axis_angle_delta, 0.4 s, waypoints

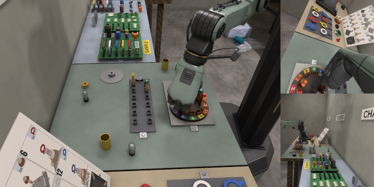R 373 443 69, 1 -34 -94, 35 88 -32, 0, tips 27 29 150, 25 50 139, 7 43 87, -13 42 77. Camera 454 967 572, 9 -74 -66, -99 -12 1

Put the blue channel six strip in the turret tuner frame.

position: 0.1 0.0 -0.7; rotation: 0.80 -0.42 -0.42 0.1; thumb: 0.0 0.8 -0.1; index: 0.1 -0.5 -0.3; middle: 0.0 0.1 0.0; ring: 0.0 0.0 0.0
